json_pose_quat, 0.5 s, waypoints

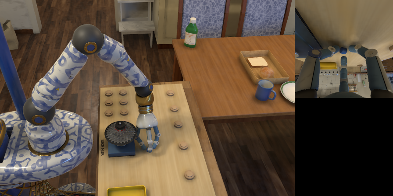R 462 -45 33, 4 -52 -85, 88 -39 28, 28, tips 0 -21 146, 19 11 147, -19 11 147. Base. Camera 353 -826 995, 9 75 -66, 99 -11 1
{"arm": {"position": [0.462, -0.045, 0.033], "rotation": [0.241, 0.823, 0.499, -0.123], "gripper": 0.028, "thumb": [0.000, -0.021, 0.146], "index": [0.019, 0.011, 0.147], "middle": [-0.019, 0.011, 0.147]}, "base": [0.000, 0.000, 0.000]}

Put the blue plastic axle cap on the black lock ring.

{"arm": {"position": [0.462, -0.045, 0.032], "gripper": 0.017, "thumb": [0.000, -0.017, 0.147], "index": [0.014, 0.008, 0.147], "middle": [-0.014, 0.008, 0.147]}}
